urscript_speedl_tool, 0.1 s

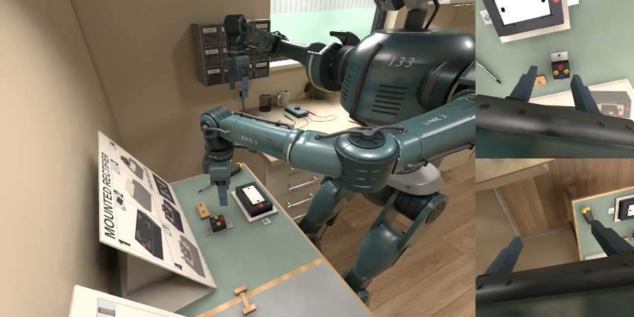R -10 249 866, 0 100 0, 39 0 -92, 110. L -57 420 486, 0 100 0, -1 0 -100, 54. Base. Camera 528, -3 54 84, 100 5 0

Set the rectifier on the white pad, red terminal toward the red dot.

speedl(in_tool([0.000, 0.000, 0.000, 0.00, 0.00, 0.00]), a=5) # right
rq_move(0) # right
speedl(in_tool([-0.085, 0.055, 0.057, 0.00, 0.05, -1.02]), a=5) # left
rq_move(129) # left
set_base([0.000, 0.000, 0.00])
